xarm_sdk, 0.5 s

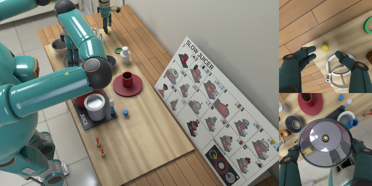R 354 -5 249, 2 -1 -100, -51 -86 0, 126, tips 0 -76 145, 12 71 147, -12 71 146. L 615 376 65, 0 2 -100, -50 -87 -2, 51, tips 0 35 145, 12 -33 146, -12 -33 147. Base. Camera 217 -823 1007, 28 56 -78, 89 -45 0
right.set_servo_cartesian([353.8, -4.9, 249.3, -179.8, -1.5, -31.0])
right.set_gripper_position(850)
right.move_thumb(0.0, -75.7, 144.9)
right.move_index(11.5, 71.5, 146.7)
right.move_middle(-11.5, 71.3, 146.2)
left.set_servo_cartesian([614.7, 375.9, 65.3, -178.9, 0.7, -30.1])
left.set_gripper_position(341)
left.move_thumb(0.0, 34.8, 145.4)
left.move_index(11.5, -32.9, 146.1)
left.move_middle(-11.5, -32.9, 146.6)
base.move(0.0, 0.0, 0.0)

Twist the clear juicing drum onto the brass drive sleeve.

right.set_servo_cartesian([354.0, -5.0, 220.1, -179.8, -1.5, -30.9])
right.set_gripper_position(777)
right.move_thumb(0.0, -36.2, 151.7)
right.move_index(11.5, 41.6, 152.6)
right.move_middle(-11.5, 38.4, 151.1)
left.set_servo_cartesian([614.8, 376.1, 65.6, -178.9, 0.7, -30.1])
left.set_gripper_position(342)
left.move_thumb(0.0, 34.9, 145.3)
left.move_index(11.5, -33.6, 146.0)
left.move_middle(-11.5, -32.7, 146.5)
base.move(-0.1, 0.1, 0.0)
